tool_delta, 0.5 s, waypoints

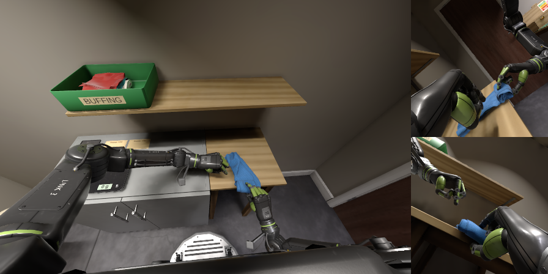R 193 636 246, -30 36 88, -3 -93 37, 17, tips 15 25 124, 15 71 126, 6 43 74, -10 40 66, -21 39 60. L 90 571 296, 66 75 -3, -75 66 5, 0, tips 21 -44 80, 18 -48 125, 6 -43 74, -10 -40 66, -22 -38 60. Base. Camera 1441, 0 74 67, 100 0 0

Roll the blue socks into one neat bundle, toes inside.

R500501499500500500487t501509498i501489498m500500499r500500498l500500498 L500500500t500499501i499501500m500500500r500500500l500500500 B500501500
